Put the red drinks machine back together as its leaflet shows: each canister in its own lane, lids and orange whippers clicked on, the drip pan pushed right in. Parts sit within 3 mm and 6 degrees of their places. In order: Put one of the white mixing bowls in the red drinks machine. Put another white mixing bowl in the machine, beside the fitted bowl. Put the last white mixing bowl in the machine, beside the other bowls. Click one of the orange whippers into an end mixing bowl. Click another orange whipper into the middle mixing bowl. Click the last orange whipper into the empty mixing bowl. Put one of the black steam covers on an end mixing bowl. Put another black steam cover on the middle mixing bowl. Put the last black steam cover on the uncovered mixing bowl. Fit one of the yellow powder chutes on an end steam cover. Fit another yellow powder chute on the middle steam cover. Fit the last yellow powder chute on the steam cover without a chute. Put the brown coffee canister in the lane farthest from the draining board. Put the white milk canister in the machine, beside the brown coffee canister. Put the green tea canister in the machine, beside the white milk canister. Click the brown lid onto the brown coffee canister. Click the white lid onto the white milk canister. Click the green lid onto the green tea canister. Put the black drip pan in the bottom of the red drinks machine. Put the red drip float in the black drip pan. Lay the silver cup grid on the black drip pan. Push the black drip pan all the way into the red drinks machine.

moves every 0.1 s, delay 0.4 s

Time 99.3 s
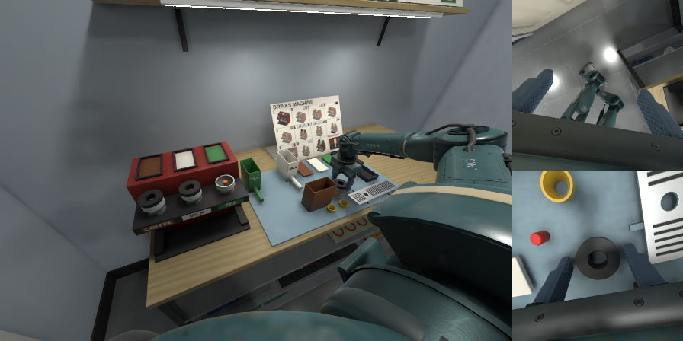C538 R589623389515599507537501407068e597540318 L371545236501600500528500596110e378521168 E466538

R500500500500500500460
R500498500500500500490
R500490500500500500490
R500481500500500500490
R500477500
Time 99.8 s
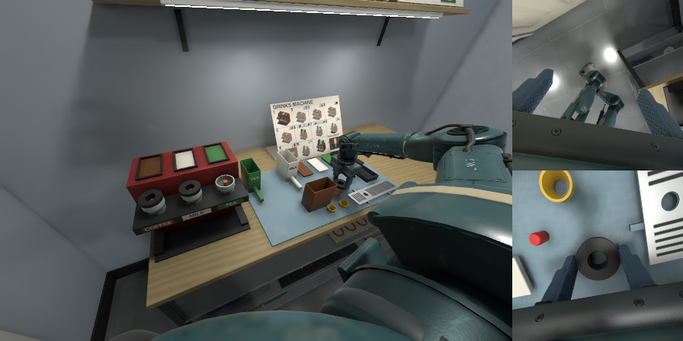C538 R589623389515599507537501407054e597540318 L371545236501600500528500596110e378521168 E466538

R499478500
R500486500
R500495500500500500500
hold
hold
